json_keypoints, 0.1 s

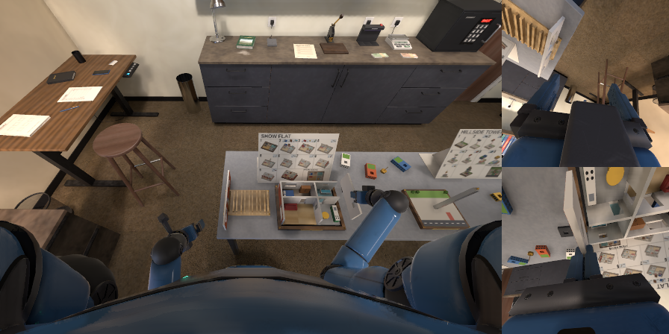R 455 -469 204, 52 0 -86, 1 100 0, 7. L 299 241 219, 50 6 -87, -40 90 -17, 94. Base. Head 0 56. Camera 102 -1 951, 56 0 -83, 0 -100 0
{"right": {"points": [392.9, -468.6, 306.4, 454.9, -482.3, 203.7, 455.1, -455.4, 203.7]}, "left": {"points": [239.5, 233.5, 322.5, 276.4, 292.0, 209.1, 322.0, 189.5, 228.1]}, "base": [0.0, 0.0, 0.000], "head": [-0.001, 0.977]}

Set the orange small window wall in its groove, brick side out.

{"right": {"points": [393.5, -470.3, 269.9, 455.4, -481.2, 167.2, 455.6, -461.2, 167.1]}, "left": {"points": [239.4, 234.0, 322.4, 276.2, 292.4, 209.0, 321.8, 190.0, 228.0]}, "base": [0.0, 0.1, 0.000]}
